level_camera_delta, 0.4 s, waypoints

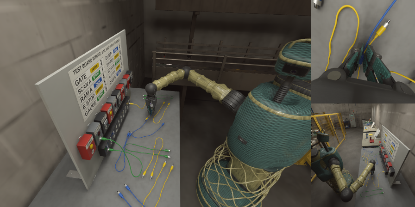R -16 794 987, 2 100 7, -98 0 21, 12. Base. Camera 831, 1 58 81, 100 -2 0

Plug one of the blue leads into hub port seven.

R565406477500447500488 B500500500
